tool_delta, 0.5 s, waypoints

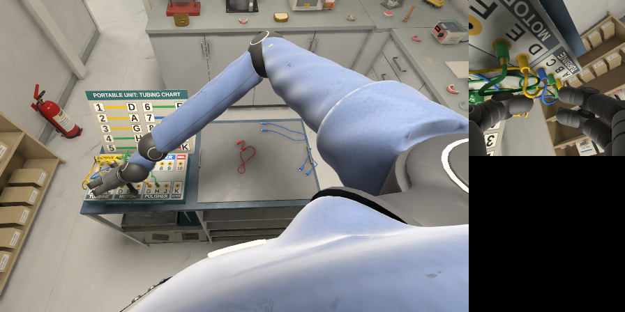R -490 782 369, -72 67 19, -54 -35 -77, 29, tips 0 -28 159, 15 23 160, -15 23 160. Base. Head -25 58. Camera 905, 0 85 52, 100 0 0

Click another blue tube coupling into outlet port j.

R498501495500500500496t500504499i500501500m500500500 B500500500 E501500
